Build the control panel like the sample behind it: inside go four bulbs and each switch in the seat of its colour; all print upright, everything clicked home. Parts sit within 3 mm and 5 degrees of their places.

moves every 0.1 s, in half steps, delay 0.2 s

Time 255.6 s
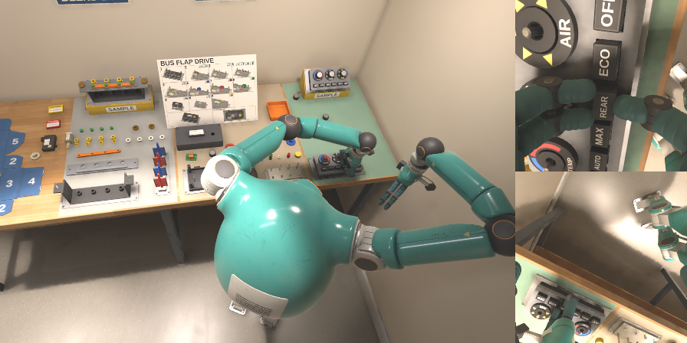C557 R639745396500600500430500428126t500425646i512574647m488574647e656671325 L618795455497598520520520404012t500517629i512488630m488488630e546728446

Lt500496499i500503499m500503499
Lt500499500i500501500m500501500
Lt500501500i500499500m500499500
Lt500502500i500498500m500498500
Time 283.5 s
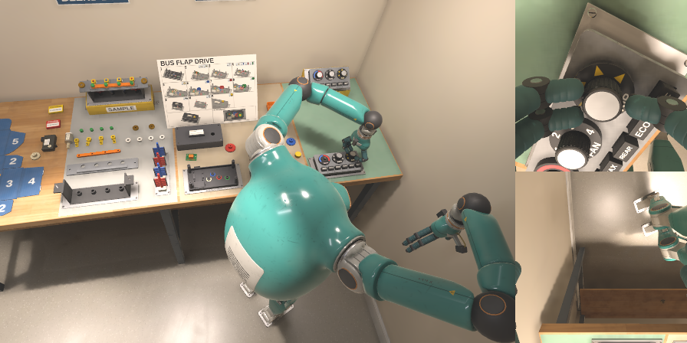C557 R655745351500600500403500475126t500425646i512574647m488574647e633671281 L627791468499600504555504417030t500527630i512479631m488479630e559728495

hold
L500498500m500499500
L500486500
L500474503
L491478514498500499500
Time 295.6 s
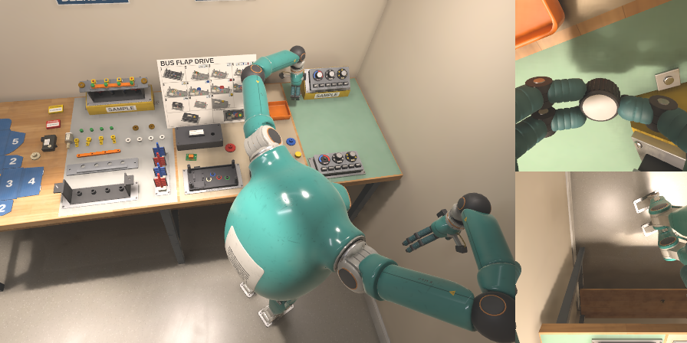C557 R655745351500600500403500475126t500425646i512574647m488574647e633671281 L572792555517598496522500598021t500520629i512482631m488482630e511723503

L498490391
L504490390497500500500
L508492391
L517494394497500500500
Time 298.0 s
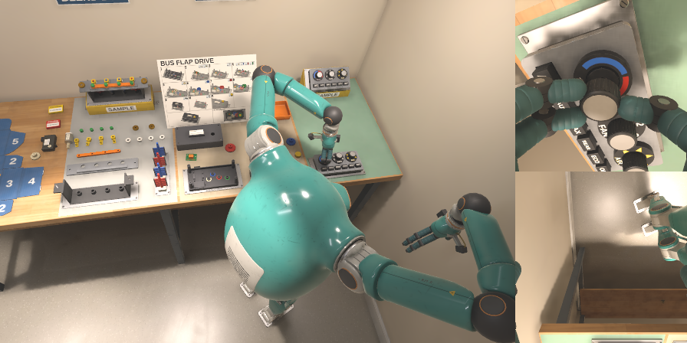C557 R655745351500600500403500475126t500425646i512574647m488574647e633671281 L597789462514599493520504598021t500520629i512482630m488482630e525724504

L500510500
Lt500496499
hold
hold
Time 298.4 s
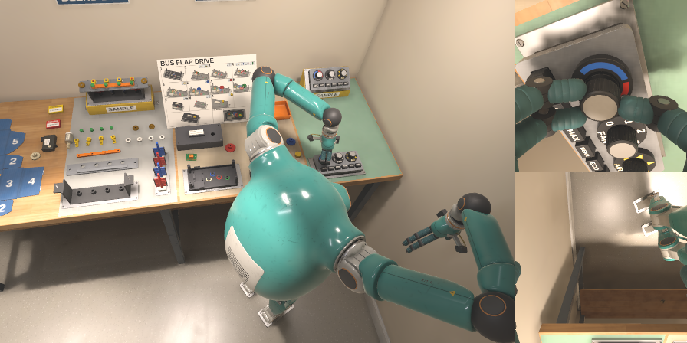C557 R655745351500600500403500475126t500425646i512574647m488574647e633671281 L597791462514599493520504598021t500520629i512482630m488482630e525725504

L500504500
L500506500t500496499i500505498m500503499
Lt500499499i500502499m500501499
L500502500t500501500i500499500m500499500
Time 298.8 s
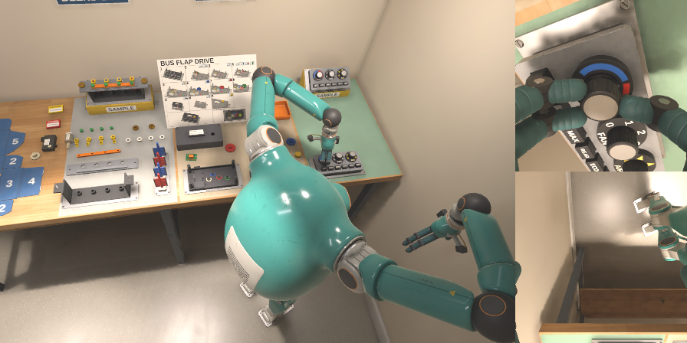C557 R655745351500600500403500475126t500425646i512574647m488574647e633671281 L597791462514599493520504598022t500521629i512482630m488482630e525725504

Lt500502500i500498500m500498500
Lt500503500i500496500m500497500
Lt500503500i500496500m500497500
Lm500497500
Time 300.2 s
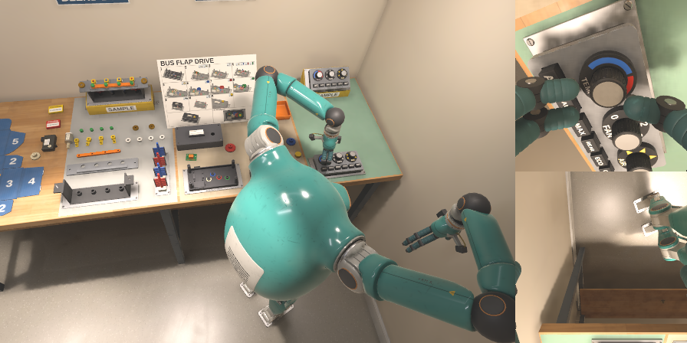C557 R655745351500600500403500475126t500425646i512574647m488574647e633671281 L597787460510599496519502598031t500525629i512477631m488477631e528724504

L498514487504500508500
L498518496
L498520499
L498526499
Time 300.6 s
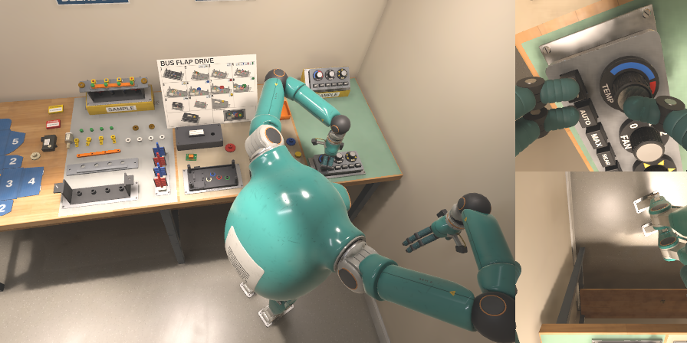C557 R656745351500600500403500475126t500425646i512574647m488574647e633671281 L596789456502600500519499598031t500524628i512477631m488477631e537726503

L497532497499500502500t500501503
L495534496t500502505
L497532495t500502507
Lt500503509
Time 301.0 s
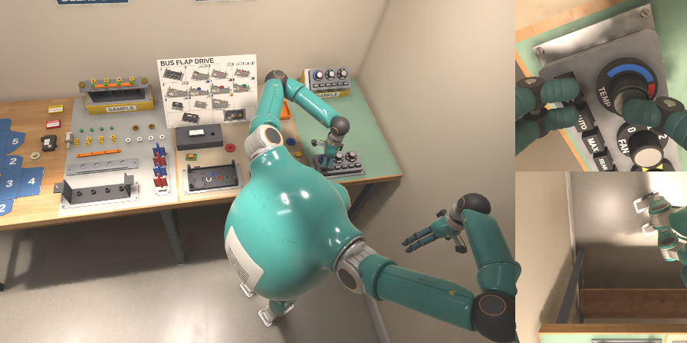C557 R655745350500600500403500475126t500425646i512574647m488574647e633671281 L596791457503600502519497598029t500523623i512477631m488477631e537727502

Lt500503510
Lt500504511
L495528493t500505512
L495522493t500506513
L496516492t500506513
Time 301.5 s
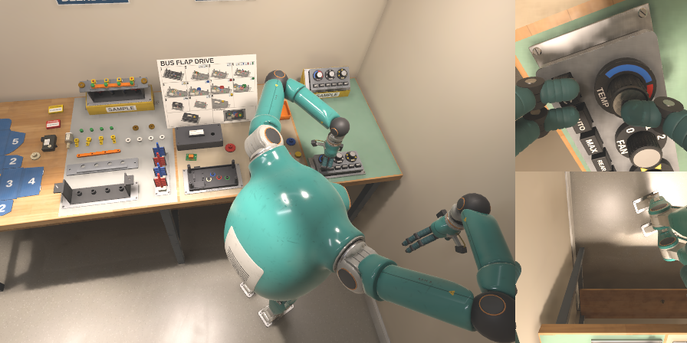C557 R655745350500600500403500475126t500425646i512574647m488574647e633671281 L596791457503600504519496598029t500522623i512477631m488477631e538727502

L495510493t500507513
L497504495t500507512
L497496497t500507510
L497486500t500512507i500495500m500495500
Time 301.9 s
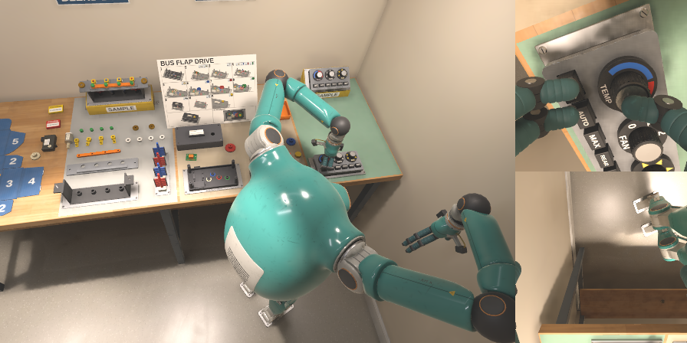C557 R655745350500600500403500475126t500425646i512574647m488574647e633671281 L596789456502600503519497598030t500524630i512477631m488477631e538727502

L499478504t500522506i500487506m500487506
L502468507t500526508i500483515m500483515e493472499
L504460511t500520507i500479514m500479514
L504458514499500502500t500510504
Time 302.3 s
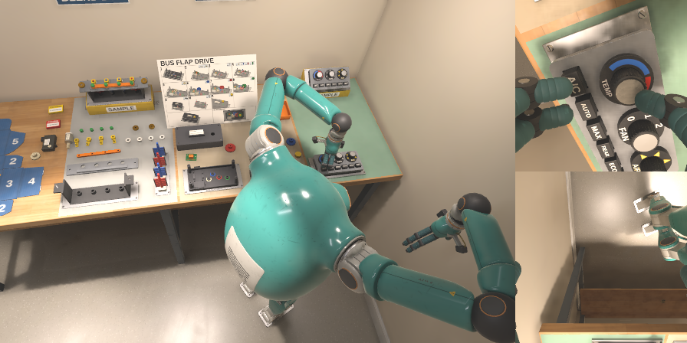C557 R656745351500600500403500475126t500425646i512574647m488574647e633671281 L596785456501600501519499598054t500539640i512469634m488469634e537725503

L502460513t500502501i500489503m500489503
L504460514
L504464514t500500499
L502468513t500501500
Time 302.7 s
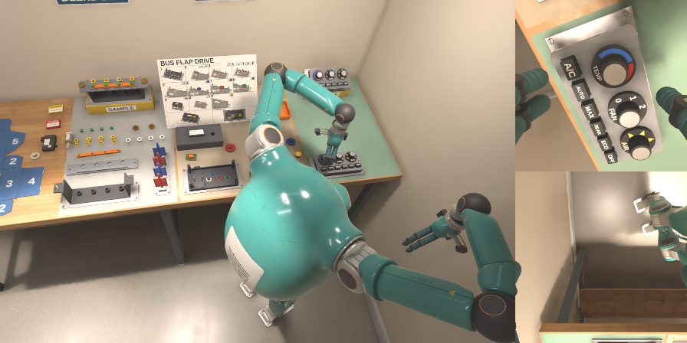C557 R655745351500600500403500475126t500425646i512574647m488574647e633671281 L597776459501600500519500598087t500554646i512450646m488449646e536719503

L504470511
L502474513
L501478511
L502482510
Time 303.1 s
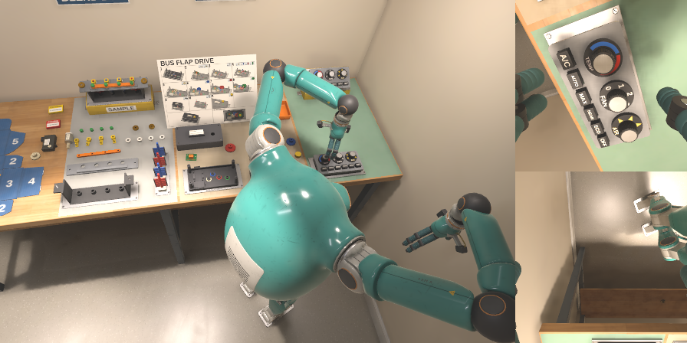C557 R655745351500600500403500475126t500425646i512574647m488574647e632671281 L597768462501600500519500598090t500554645i512448647m488447647e534715503

L502486510
L502490510500500503500
hold
hold
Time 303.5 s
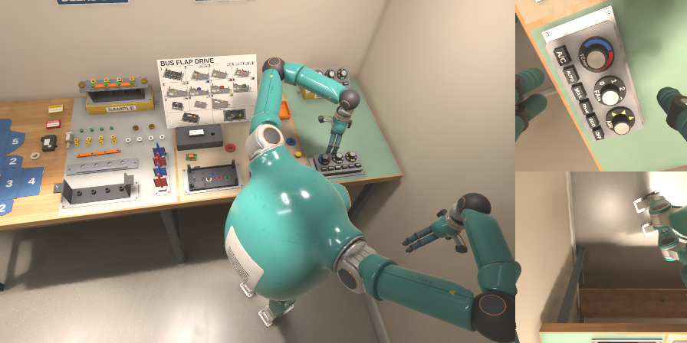C557 R655745351500600500403500475126t500425646i512574647m488574647e633671281 L598764464501600500519500598090t500555645i512448647m488447647e533713502

hold
hold
hold
hold
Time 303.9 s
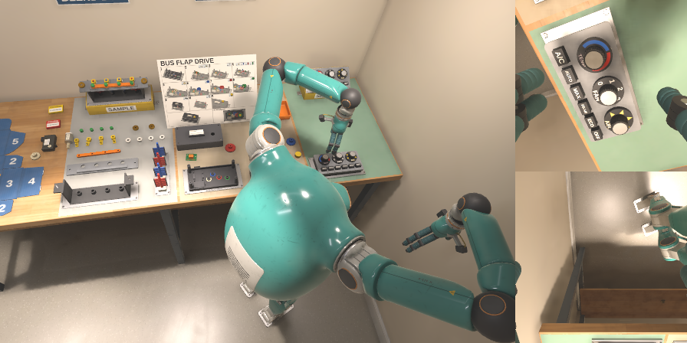C557 R655745351500600500403500475126t500425646i512574647m488574647e633671281 L598764464500600500519500598090t500555645i512448647m488447647e534712502

L500502500
hold
hold
hold
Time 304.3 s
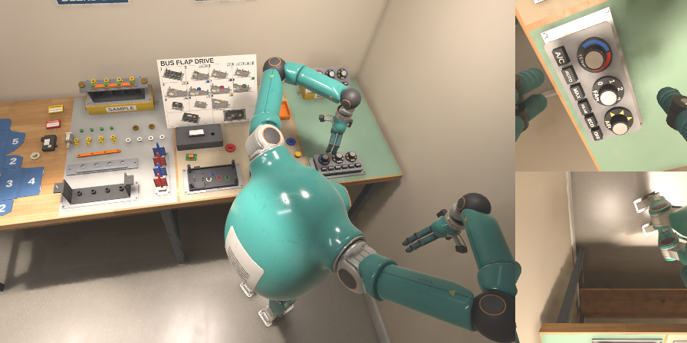C557 R655745351500600500403500475126t500425646i512574647m488574647e633671281 L598764464500600500519500598090t500555645i512448647m488447647e534713502

done
